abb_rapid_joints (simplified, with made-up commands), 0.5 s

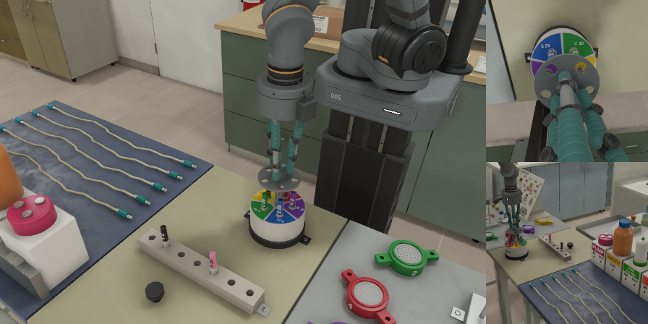R joints -44 80 17 136 -7 32 -85, 381 -39 172, 0 1 -100, 65 -76 0, 24. Torso joints 875. Camera 952 271 657, -66 -47 -59, -57 82 -1
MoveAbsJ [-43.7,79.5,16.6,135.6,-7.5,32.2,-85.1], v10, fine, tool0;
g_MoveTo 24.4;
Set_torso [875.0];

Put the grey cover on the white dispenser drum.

MoveAbsJ [-44.4,80.5,21.4,136.7,-5.5,25.4,-83.7], v50, fine, tool0;
g_MoveTo 14.8;
